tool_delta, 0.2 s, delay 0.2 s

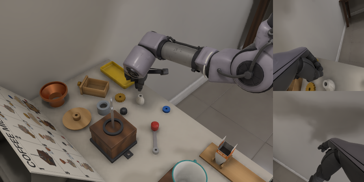R 440 285 1163, 0 100 0, -69 0 72, 96, tips 15 -12 123, 26 105 124, 5 106 125, -16 106 122, -40 102 103. L 24 648 678, 0 100 0, 6 0 -100, 0, tips 15 -39 125, 21 -52 126, 5 -51 125, -11 -40 66, -27 -38 59. Base. Camera 1455, 1 70 71, 100 -2 0

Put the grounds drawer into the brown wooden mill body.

L509535487500500502501t501492498i500505498m500504499r500500497l500500498
